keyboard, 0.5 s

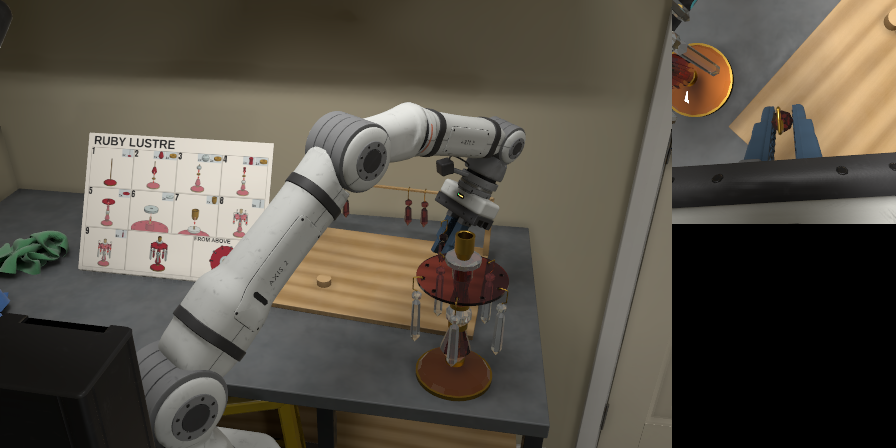R 185 641 1045, -44 87 -23, -49 -1 87, 15. Camera 1607, -1 49 87, 100 2 0

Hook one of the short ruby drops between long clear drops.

> d25 r11 s61 q33 x15
